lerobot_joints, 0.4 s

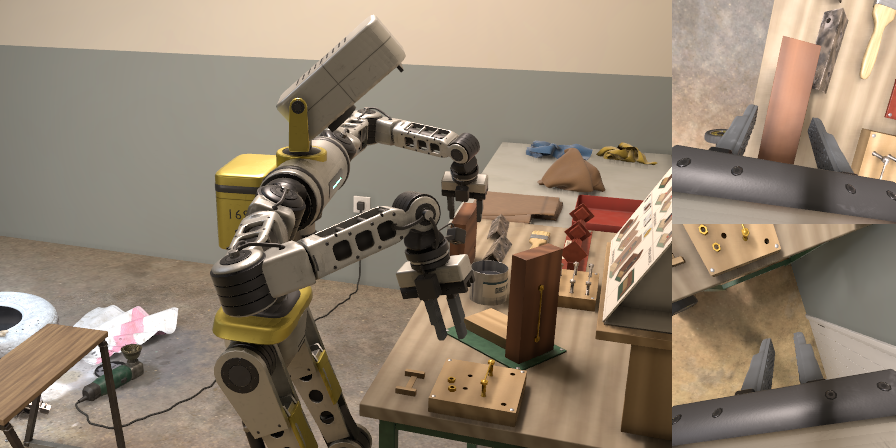R joints 69 85 -53 123 86 -91 141, 385 -360 1053, 30 -1 -95, 93 -23 30, 24. L joints 59 90 -63 116 69 -94 110, 345 480 967, 4 34 -94, 99 -11 0, 60. Torso joints 427. Base. Camera 477 -1584 1667, -21 92 -33, 97 22 0
{"right_j1.pos": 69.2, "right_j2.pos": 85.2, "right_j3.pos": -53.1, "right_j4.pos": 123.5, "right_j5.pos": 86.4, "right_j6.pos": -90.5, "right_j7.pos": 140.7, "right_grip.pos": 22, "left_j1.pos": 59.2, "left_j2.pos": 89.6, "left_j3.pos": -62.6, "left_j4.pos": 116.3, "left_j5.pos": 69.4, "left_j6.pos": -94.2, "left_j7.pos": 110.4, "left_grip.pos": 55, "t1.pos": 427.3, "forward.pos": 0.0, "left.pos": 0.0, "turn_left.pos": 0.0}

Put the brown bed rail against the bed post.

{"right_j1.pos": 69.2, "right_j2.pos": 85.3, "right_j3.pos": -53.1, "right_j4.pos": 123.5, "right_j5.pos": 86.4, "right_j6.pos": -90.5, "right_j7.pos": 140.7, "right_grip.pos": 22, "left_j1.pos": 55.2, "left_j2.pos": 88.9, "left_j3.pos": -65.5, "left_j4.pos": 115.5, "left_j5.pos": 66.0, "left_j6.pos": -88.4, "left_j7.pos": 112.6, "left_grip.pos": 55, "t1.pos": 427.3, "forward.pos": 0.0, "left.pos": 0.0, "turn_left.pos": 0.0}
